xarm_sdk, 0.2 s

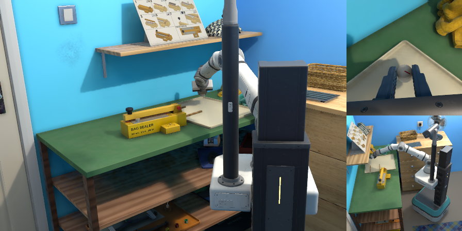R 869 338 68, 79 9 -61, 14 -99 4, 24. Base. Camera -1305 112 624, 94 17 -30, 17 -98 -5
arm.set_servo_cartesian([869.1, 338.5, 67.7, 176.7, -52.4, 10.8])
arm.set_gripper_position(188)
base.move(0.0, 0.0, 0.0)

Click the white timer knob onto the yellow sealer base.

arm.set_servo_cartesian([812.0, 332.7, 78.0, 174.3, -48.0, 17.6])
arm.set_gripper_position(0)
